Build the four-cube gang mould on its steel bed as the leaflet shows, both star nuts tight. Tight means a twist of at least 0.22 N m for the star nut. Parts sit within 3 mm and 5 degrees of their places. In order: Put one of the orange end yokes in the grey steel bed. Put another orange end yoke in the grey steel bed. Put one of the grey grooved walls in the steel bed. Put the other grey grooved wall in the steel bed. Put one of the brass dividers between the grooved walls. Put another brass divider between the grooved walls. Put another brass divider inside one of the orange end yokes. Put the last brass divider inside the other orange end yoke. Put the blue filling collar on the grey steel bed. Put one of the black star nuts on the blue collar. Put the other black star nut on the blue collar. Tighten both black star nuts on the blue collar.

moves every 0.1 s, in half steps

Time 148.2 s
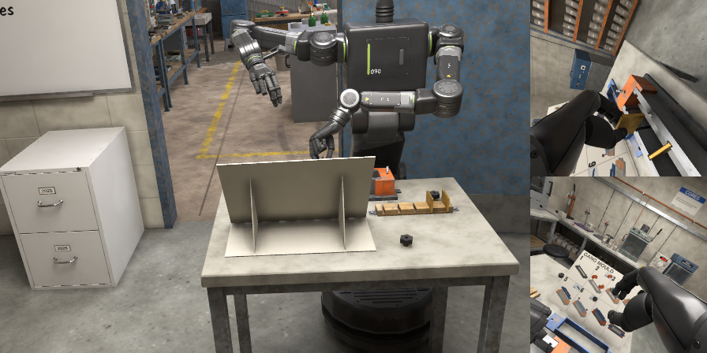C525 R499610633525589462513458410026t514526625i523568626m506567625r490540566l479539559e471572749 L535666635502588452600496497001t515463624i523446625m506447626r490457556l478458550e635620643

L503500499503504504500
L504502497503508506500
L505506498505510507500
L503508499505508507500
L503510499
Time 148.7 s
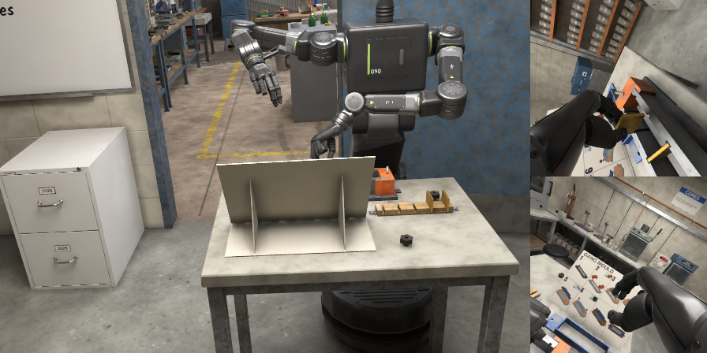C525 R499610633525589462513458410026t514526625i523568626m506567625r490540566l479539559e471572749 L535667635495589455600501491001t515463624i523446625m506447626r490457556l478458550e639621643

L503510499
L503508499498502499500
L501504498494502499500
L501502503486500501500e494520511
L502504508481500501500e496536520
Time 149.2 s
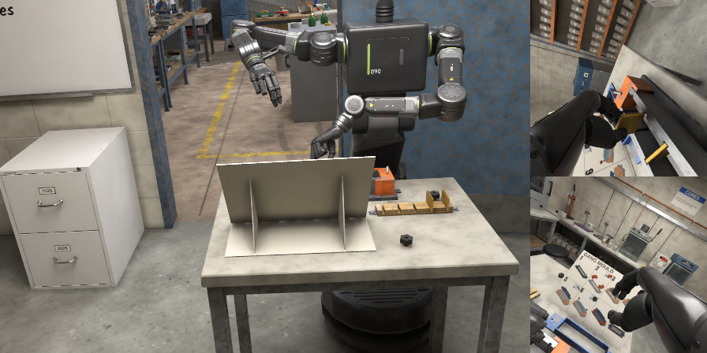C525 R499610633525589462513458410026t514526625i523568626m506567625r490540566l479539559e471572749 L535669635495586450599500490001t515463624i523446625m506447626r490457556l478458550e639623644

L504506509484500500500
L502504508488500500500
hold
L502500501497500501500
hold
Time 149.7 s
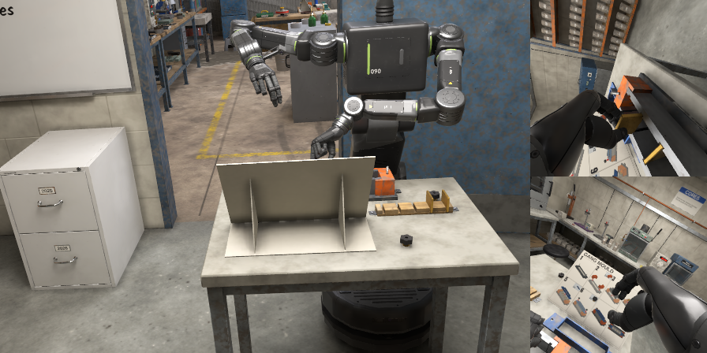C525 R499610633525589462513458410026t514526625i523568626m506567625r490540566l479539559e471572749 L535670636494582444599500490001t515463624i523446625m506447626r490457556l478458550e639628646

hold
hold
L502504501
L502510501
L502518501t499485494i499508496e496524516
L501524498502498501500e498538524
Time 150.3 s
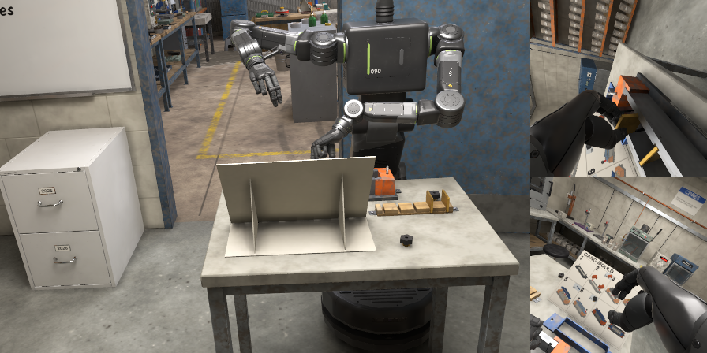C525 R499610633525589462513458410026t514526625i523568626m506567625r490540566l479539559e471572749 L535673636495583444599500490001t515463624i524446625m506447626r490457556l478458550e639630648

L503530499e498536524
L503528499
L503524499
L503522499
L502514501
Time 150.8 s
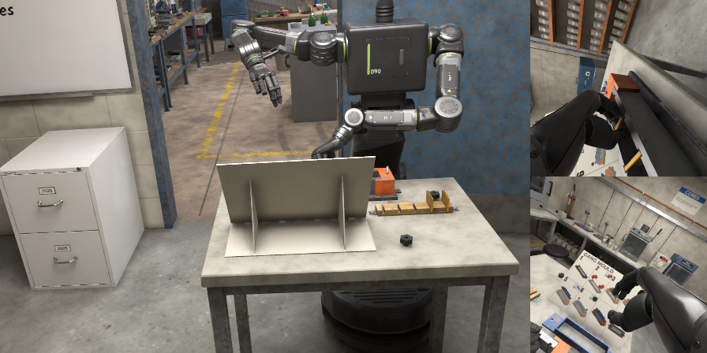C525 R499610633525589462513458410026t514526625i523568626m506567625r490540566l479539559e471572749 L535680636495583444600500491001t515463624i524446625m506447626r490457556l478458550e639636652

L503508499
hold
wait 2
Lt500492498i499504499m500504498
Lt500499500i500499500m500501500
Lt500501500m500499500
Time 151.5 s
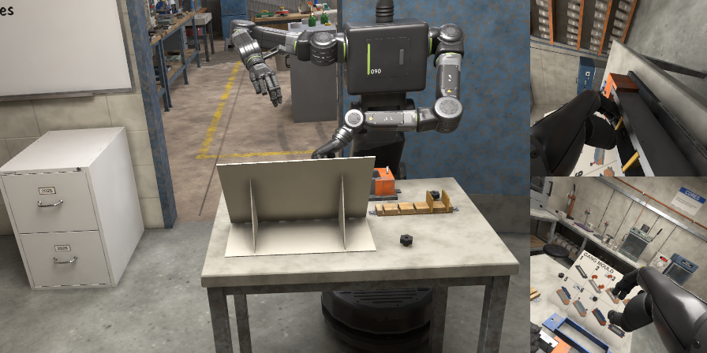C525 R499610633525589462513458410026t514526625i523568626m506567625r490540566l479539559e471572749 L535681636495583444600500491002t515464625i524446625m506447626r490457556l478458550e639636652

Lt500501500i500498500m500498500
Lt500502500i500498500m500498500
Lt500503500i500497500m500497500
Lt500508500i501490500m500489500r500502503l500501503
Lt500505499i500488500m500490499r500503504
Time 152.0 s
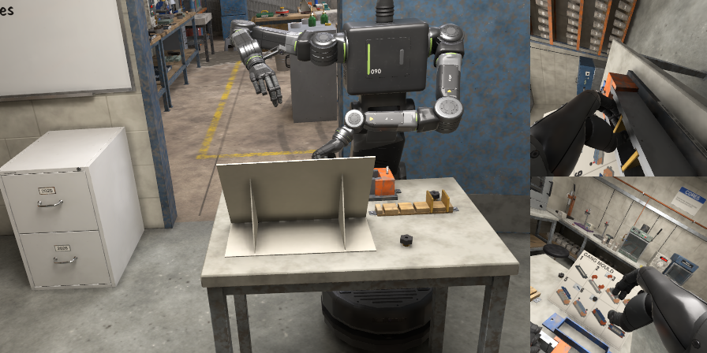C525 R499610633525589462513458410026t514526625i523568626m506567625r490540566l479539559e471572749 L535681636495583444600500491016t515470625i524440625m506438626r490458558l478459552e640636652

Lt500503500i500488501r500502507l501502506
Lt500501500i500492501m500498500l501501503
Lr500500504
Ll500500502
Li500499500r500500502
Li501500500
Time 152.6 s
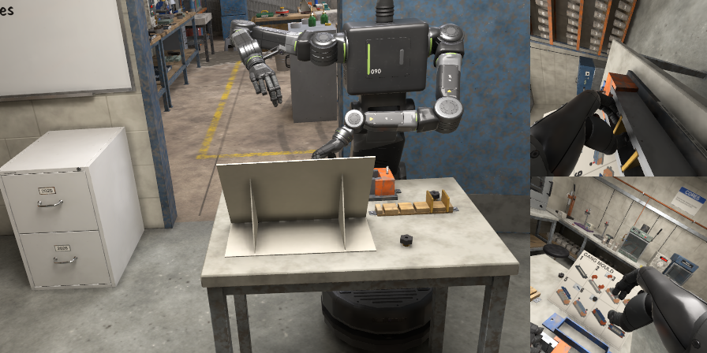C525 R499610633525589462513458410026t514526625i523568626m506567625r490540566l479539559e471572749 L535681636495583444600500491024t515472624i523431625m506434626r490460565l478460558e640636652

L502494501i500501500l500500502
L502488501
L502470501i500502500
L503446499
L501434498i500503500
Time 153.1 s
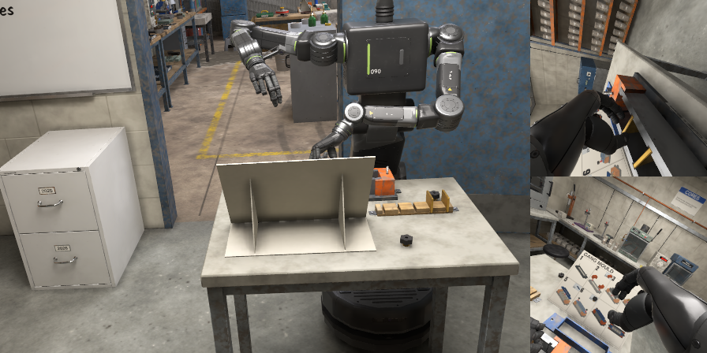C525 R499610633525589462513458410026t514526625i523568626m506567625r490540566l479539559e471572749 L535674636495583444600500491023t515472624i523433625m506434626r490460566l478461559e639634651

L501440498
L501458498
L503478499
hold
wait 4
L502500496
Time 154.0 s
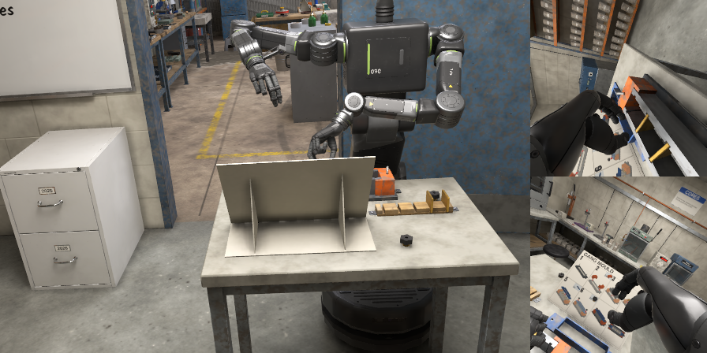C525 R499610633525589462513458410026t514526625i523568626m506567625r490540566l479539559e471572749 L535667636495583444600500491022t515472624i523435625m506434626r490460566l478460559e639631648

hold
L503500499
hold
hold
L515500492503500499500
L532500483507500499500
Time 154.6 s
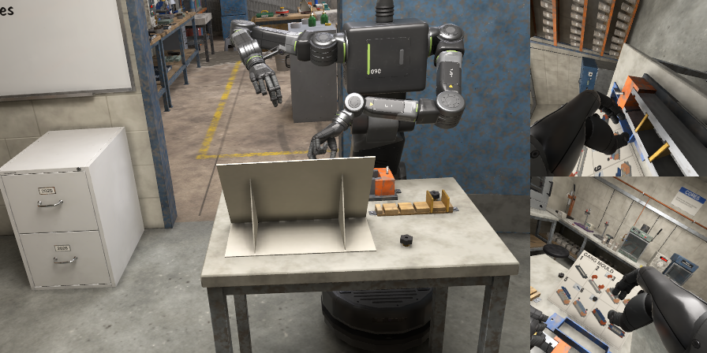C525 R499610633525589462513458410026t514526625i523568626m506567625r490540566l479539559e471572749 L536667636495583445600500491022t515472624i523435625m506434626r490460566l478460559e640631648

L559500471512498500500
L581502460517498498500e572486480
L595504451522498498500e587480479
L601504448522496498500
L603504449522496498500
